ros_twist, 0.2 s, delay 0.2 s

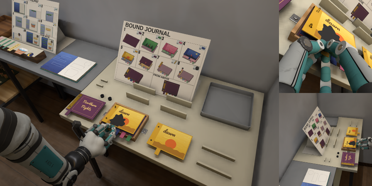R 512 318 43, 87 40 -28, 32 -90 -29, 5, tips 0 -10 146, 4 -1 145, 8 9 146, -6 8 146, -9 -2 145. Base. Camera 346 -121 703, 41 56 -72, 78 -62 -3

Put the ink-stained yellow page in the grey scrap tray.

twist: {linear: {x: 0.002, y: 0.002, z: 0.095}, angular: {x: 0.06, y: -0.09, z: 0.00}}
gripper: {position: 0.034}
thumb: {thumb_x: 0.000, thumb_y: 0.000, thumb_z: 0.000}
index: {index_x: 0.000, index_y: 0.000, index_z: 0.000}
middle: {middle_x: 0.000, middle_y: 0.000, middle_z: 0.000}
ring: {ring_x: 0.000, ring_y: 0.000, ring_z: 0.000}
little: {little_x: 0.000, little_y: 0.000, little_z: 0.000}
cmd_vel: {linear: {x: 0.000, y: 0.000}, angular: {z: 0.00}}
